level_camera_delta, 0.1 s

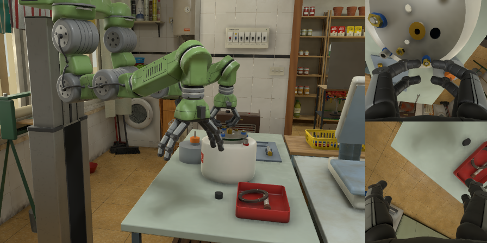R 28 275 870, 0 100 1, 87 0 50, 126, tips 19 -85 140, 18 85 140, -18 85 140, -18 -85 140. L 175 314 1360, -1 98 19, -100 0 -3, 18, tips 19 16 130, 18 -17 131, -18 -17 130, -18 17 130. Base. Camera 503, 0 21 98, 100 -1 0

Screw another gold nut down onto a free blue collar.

R500500500t500500500i500500500m500500500r500500501 L500500500500500500492t500496500i500504500m500504500r500496500 B500500500
